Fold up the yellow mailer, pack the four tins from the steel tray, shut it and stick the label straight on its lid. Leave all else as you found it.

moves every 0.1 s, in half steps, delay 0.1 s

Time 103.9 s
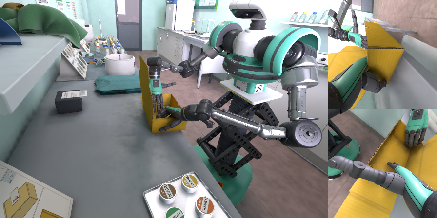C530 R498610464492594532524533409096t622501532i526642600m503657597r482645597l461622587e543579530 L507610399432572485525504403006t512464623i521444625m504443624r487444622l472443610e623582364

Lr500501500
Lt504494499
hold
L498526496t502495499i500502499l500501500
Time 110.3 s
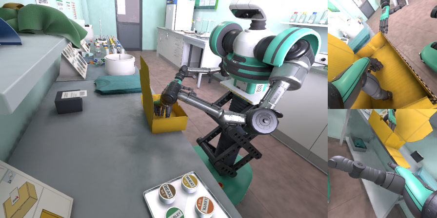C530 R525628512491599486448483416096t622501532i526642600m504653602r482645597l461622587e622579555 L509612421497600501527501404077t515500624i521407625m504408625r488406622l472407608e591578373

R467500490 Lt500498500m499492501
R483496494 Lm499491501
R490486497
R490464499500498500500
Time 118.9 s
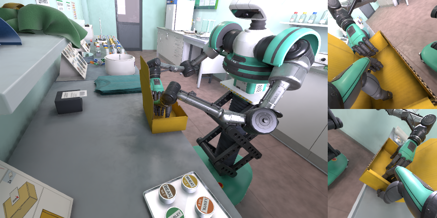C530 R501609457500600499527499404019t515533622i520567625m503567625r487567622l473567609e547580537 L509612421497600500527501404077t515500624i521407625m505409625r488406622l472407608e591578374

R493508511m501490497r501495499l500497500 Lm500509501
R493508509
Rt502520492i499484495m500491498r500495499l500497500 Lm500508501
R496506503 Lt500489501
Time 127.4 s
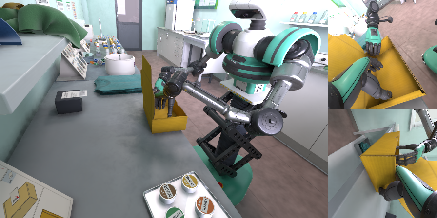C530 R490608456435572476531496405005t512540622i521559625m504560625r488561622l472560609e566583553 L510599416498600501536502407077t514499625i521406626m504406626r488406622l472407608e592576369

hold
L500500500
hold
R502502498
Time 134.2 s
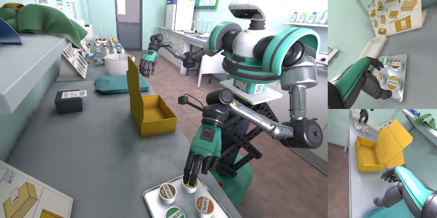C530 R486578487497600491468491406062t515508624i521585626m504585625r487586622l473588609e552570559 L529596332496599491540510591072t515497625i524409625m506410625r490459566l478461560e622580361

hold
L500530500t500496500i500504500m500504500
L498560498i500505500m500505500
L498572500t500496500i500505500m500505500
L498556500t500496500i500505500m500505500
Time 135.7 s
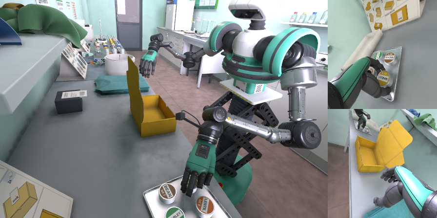C530 R486578487497600491468491406062t515508624i521585626m504585625r487586622l473588609e552570559 L529611332496599491540510591047t515487625i524425625m506425626r490459566l479461560e625583364

Lm500510497r500500497l501500497
Lt502476495i499513498m500513497r500500497
Lr500500497l500500498
Lr500500497l500500498
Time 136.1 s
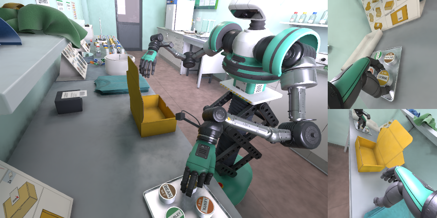C530 R486578487497600491468491406062t515508624i521585626m504585625r487586622l473588609e552570559 L529611332496599491540510591044t515484624i524425625m506425625r490460562l479461556e625583364

L500494500
L499460506500506500500t501476495r500499497l500499498
L497422512500512500500
L491406525500526500500
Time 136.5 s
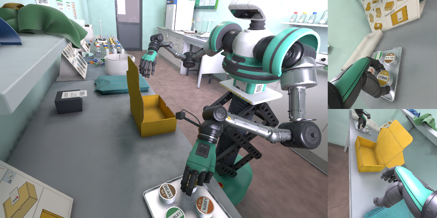C530 R486578487497600491468491406062t515508624i521585626m504585625r487586622l473588609e552570559 L529608332496599491541510591044t515485624i524425626m506426626r490460559l479460553e625583364

L485412539500540500500r500499498l500499498
L484432548500548500500
L482450550500552500500e507480479
L480466552500556500500t502476495r499499499l500499500e508480481
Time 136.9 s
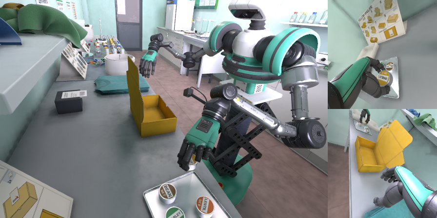C530 R486578487497600491468491406062t515508624i521585626m504585625r487586622l473588609e552570559 L526591339494599491562511578044t515485624i524425626m506426626r490458557l478459551e624579360

L479474556500558500500
L479482558502560500500
L476488562502560500500
L474490567502562500500
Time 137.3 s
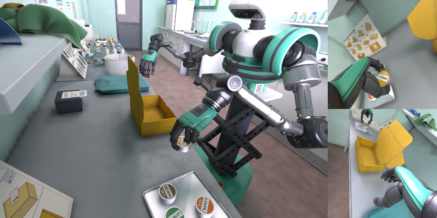C530 R486578487497600491468491406062t515508624i521585626m504585625r487586622l473588609e552569559 L522585350491599494588510547044t515485624i524425626m506426626r490457556l478458551e625575356

L471492575502564500500
L467492587502564500500
L464492600502562500500
L458494616502560500500
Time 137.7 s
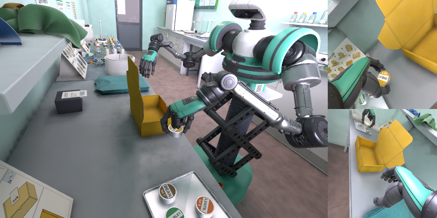C530 R486578487497600491468491406062t515508624i521585626m504585625r487586622l473588609e552570559 L516584366490600499599510505044t515485624i524425626m506426626r490457556l478458551e621574355

L454496629502558500500
L453498635502550502500
L453500635502540502500
L456504634502532500500
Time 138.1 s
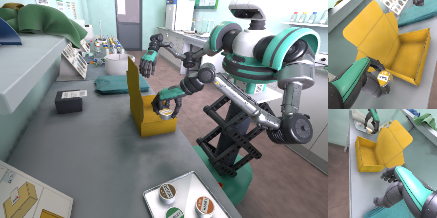C530 R486578487497600491468491406062t515508624i521585626m504585625r487586622l473588609e552569559 L508583391490599503594510466044t515485624i524425626m506426626r490457556l478458551e607575360

L458510632500526500500
L461520624500522500500
L462532616502520500500
L465552603502518502500
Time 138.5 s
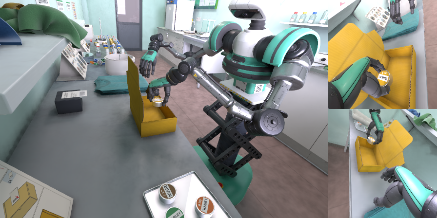C530 R486578487497600491468491406062t515508624i521585626m504585625r487586622l473588609e552569559 L499585417492600505585510448044t515485624i524425626m506426626r490457556l478458551e592576370

L471568589500514502500
L480584564500508502500
L487588543502504500500
L493576521502502500500
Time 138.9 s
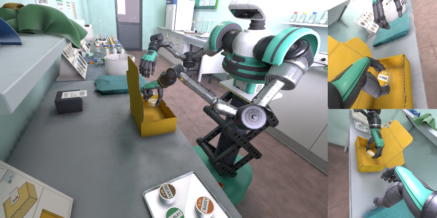C530 R486578487497600491468491406062t515508624i521585626m504585625r487586622l473588609e552569559 L493597435492600506579510439044t515485624i524425626m506426626r490457556l478458551e586578380

L497554508
L500534500
L502522500
L500510500
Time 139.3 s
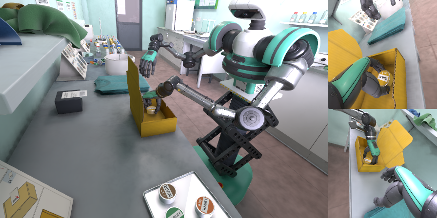C530 R486578487497600491468491406062t515508624i521585626m504585625r487586622l473588609e552570559 L492609438492599507578510439044t515485624i524425626m506426626r490457556l478458551e588581383

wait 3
Lt501488498i499507499m500507498
Lt500499500i500501500m500501500
Lt500501500i500499500m500499500
Lt500501500i500498500m500498500
Lt500501500i500497500m500498500
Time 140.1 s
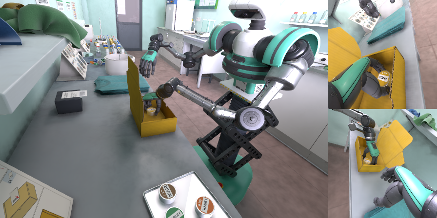C530 R486578487497600491468491406062t515508624i521585626m504585625r487586622l473588609e552570559 L492611438492599507578511439047t515487624i524425626m506425626r490457556l478458551e588582383

Lt500502500i500497500m500497500
Lt500507500i500492500m500491500r500500503l501502502
Lt500511500i500487500m500486500r500501504l500501503
Lt500507500r500502507l501502505
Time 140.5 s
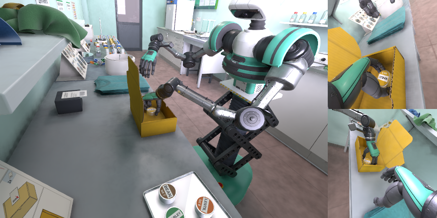C530 R486578487497600491468491406062t515508624i521585626m504585625r487586622l473588609e552570559 L492611438492599507578511439055t515490624i524420626m506420626r490458557l478459552e588582383

Ll500501504
Lr500499503l500500502
Lr500500502l500500502
Lr500500502
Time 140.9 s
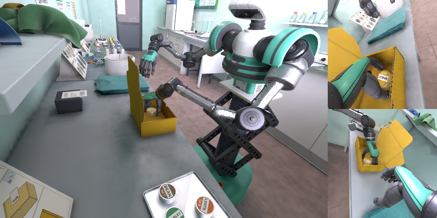C530 R486578487497600491468491406062t515508624i521585626m504585625r487586622l473588609e552570559 L492611438492599507578511439073t515497624i524409626m506409626r490459564l478460557e588582383

Ll501500502
hold
Lr500501501l501500501
L502478496
L503438490500498500500
L509404475500494500500
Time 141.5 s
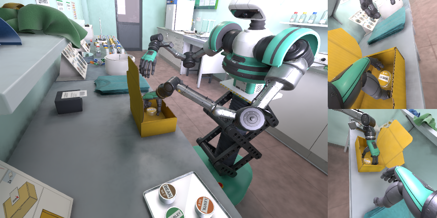C530 R486578487497600491468491406062t515508624i521585626m504585625r487586622l473588609e552570559 L492608437492599507579511439073t515497624i524409626m506409626r490460566l479461559e588581383

L517396456500490500500
L526410431500484500500
L536426406500478500500
L542448384500474500500
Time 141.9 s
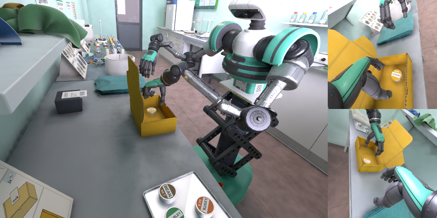C530 R486578487497600491468491406062t515508624i521585626m504585625r487586622l473588609e552570559 L496589427490599506583511446073t515497624i524409626m506409626r490460566l479461559e588578376

L548468373500470500500
L551486365500468500500
L553494359500466500500e587498450
L553500357500464498500
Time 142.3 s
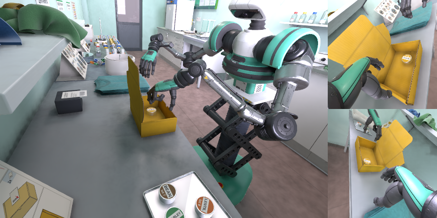C530 R486578487497600491468491406062t515508624i521585626m504585625r487586622l473588609e552570559 L506583401488599504593512465073t515497624i524409626m506409626r490460566l479461559e601576364

L554502355500462498500
L554502355500460500500
L554504355500458500500
L551506359498456498500
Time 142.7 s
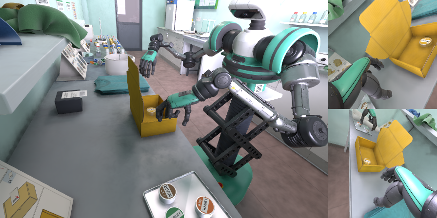C530 R486578487497600491468491406062t515508624i521585626m504585625r487586622l473588609e552570559 L516583372487599502599513491073t515497624i524409626m506409626r490460566l479461559e619574356

L551506361498454498500
L551508365498452498500
L548514369500452498500
L545520375500456498500e532500506
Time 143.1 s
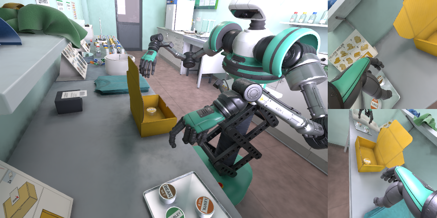C530 R486578487497600491468491406062t515508624i521585626m504585625r487586622l473588609e552570559 L527584344488599498597512523073t515497624i524409626m506409626r490460566l479461559e633571353

L544528382500460498500e523504507
L541540394498466498500
L535556408498474498500
L524552434498484498500
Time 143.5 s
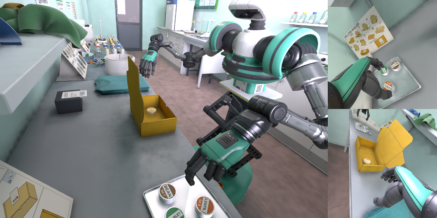C530 R486578487497600491468491406062t515508624i521585626m504585625r487586622l473588609e552570559 L535591321490599496588511547073t515497624i524409626m506409626r490460566l479461559e639571354

L512530467
hold
hold
hold
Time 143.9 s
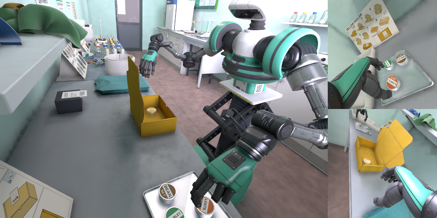C530 R486578487497600491468491406062t515508624i521585626m504585625r487586622l473588609e552570559 L537596315491599495585510551073t515497624i524409626m506409626r490460566l479461559e640572355

L500532496t500495500i499504500m500505500
L499560492
L499570494t500495500i500504500m500505500
L498556498t500496500i500504500m500505500
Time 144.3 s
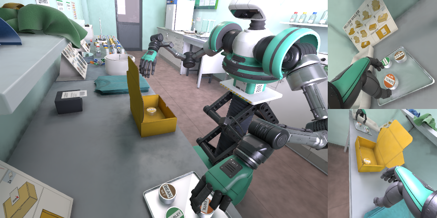C530 R486578487497600491468491406062t515508624i521585626m504585625r487586622l473588609e552570559 L537603314491599495585510551065t515493624i523413626m506413626r490460566l479461559e640574356

L500540500t500496500i500504500m500505500
L500522500t500496500i500504500m500506500
L502510500t500496500i500504500m500506499
L500502500t500496500i500505500m500506499
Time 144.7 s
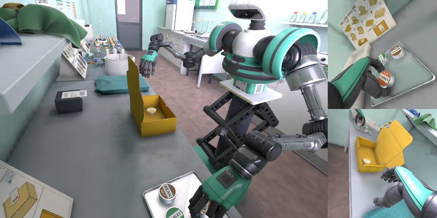C530 R486578487497600491468491406062t515508624i521585626m504585625r487586622l473588609e552570559 L537611314491599495585510551055t515489624i524418626m506420626r490460566l479461559e640576358

L500500500t500496500i500505500m500506500
Lt500496500i500505500m500505500
Lt500501500i500506500m500501500
Li500502500m500499500
Lt500491499i500503499m500504499r500500499
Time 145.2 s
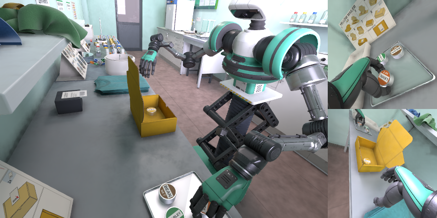C530 R486578487497600491468491406062t515508624i521585626m504585625r487586622l473588609e552570559 L537611314491599495585510551047t515487625i524424626m506425626r490460566l479461559e640576358

Lt501480497i499507498m500509497r500500497l500500497
Lt502475495i499511498m500512496
Lr500500497
Lt502476495i499512498m499512497r500500497l501499498
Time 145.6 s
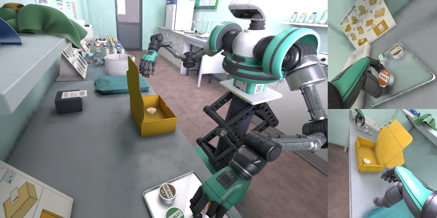C530 R486578487497600491468491406062t515508624i521585626m504585625r487586622l473588609e552570559 L537611314491599495585510551044t515484624i524424625m506427625r490460563l479460557e641576358

Ll501499498
L500492502r500500497l500499498
L497458508500502500500
L492420519500506500500r500499497l500500498
L483402542500514500500
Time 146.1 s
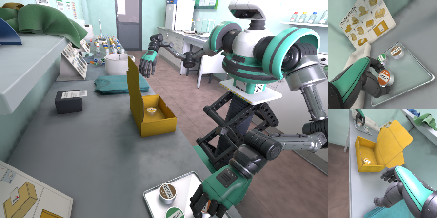C530 R486578486497600491468491406062t515508624i521585626m504585625r487586622l473588609e552570559 L537608314491599495586510551043t515484624i524424625m506427625r490460560l479459554e641575358

L476408568500520500500r500499498l500499498
L465426592500528500500
L459444608502534500500
L453464621502540500500r500499499l500500499
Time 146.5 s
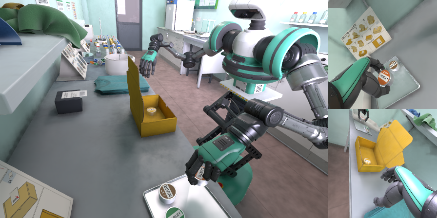C530 R486578487497600491468491406062t515508624i521585626m504585625r487586622l473588609e552570559 L532590327490599495591511539043t515484624i524424625m506427625r490459557l478458552e638571354

L450476631502542500500
L445484636500542500500
L445488640500542500500i498513498r500498499
L443492640502538500500
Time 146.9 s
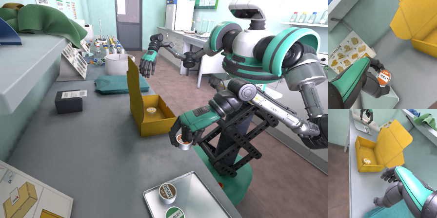C530 R486578487497600491468491406062t515508624i521585626m504585625r487586622l473588609e552570559 L522584353490599498599510512042t515484624i524424625m505429625r490458556l478458551e629571353

L441494642502536500500
L439494642502532500500
L439496640502530500500
L439500638502526500500
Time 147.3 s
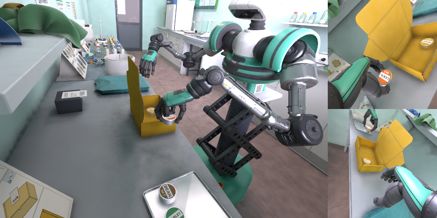C530 R486578487497600491468491406062t515508624i521585626m504585625r487586622l473588609e552570559 L510583381490600501599510486042t515484624i524424625m505429625r490457556l478458551e612574357

L440506634502524502500
L441516626502522502500
L439530618500520502500
L443552602500516502500
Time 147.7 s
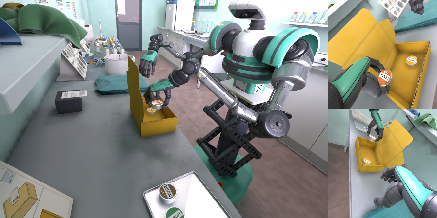C530 R486578487497600491468491406062t515508624i521585626m504585625r487586622l473588609e552570559 L498584408491600503595510469042t515484624i524424625m505429625r490457556l478458551e594576368

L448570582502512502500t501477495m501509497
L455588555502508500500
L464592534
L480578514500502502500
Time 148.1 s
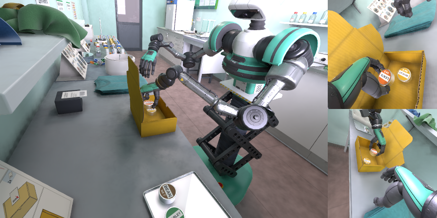C530 R486578487497600491468491406062t515508624i521585626m504585625r487586622l473588609e552570559 L487597426491600504591510460042t515484624i524424625m506429625r490457556l478458551e586578379

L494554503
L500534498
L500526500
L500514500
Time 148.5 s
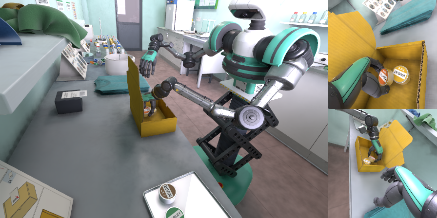C530 R486578487497600491468491406062t515508624i521585626m504585625r487586622l473588609e552570559 L485609428491599504591510459039t514482624i524425625m506430624r490457556l478458551e586580382

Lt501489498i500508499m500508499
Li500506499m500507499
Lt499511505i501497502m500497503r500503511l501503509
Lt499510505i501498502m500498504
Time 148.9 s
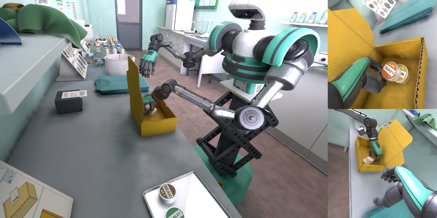C530 R486578487497600491468491406062t515508624i521585626m504585625r487586622l473588609e552570559 L485611428490599504591510460001t516458619i522441623m506443621r490457556l478458551e587581382

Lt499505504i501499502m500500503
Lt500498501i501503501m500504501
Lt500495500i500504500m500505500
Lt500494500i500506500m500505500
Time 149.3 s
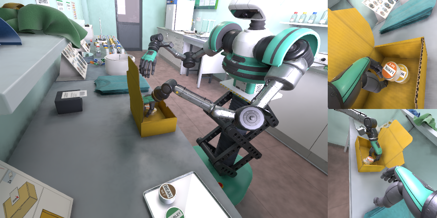C530 R486578487497600491468491406062t515508624i521585626m504585625r487586622l473588609e552570559 L485611428490599504591510460011t515466625i524439626m506441625r490460566l479461560e587581382

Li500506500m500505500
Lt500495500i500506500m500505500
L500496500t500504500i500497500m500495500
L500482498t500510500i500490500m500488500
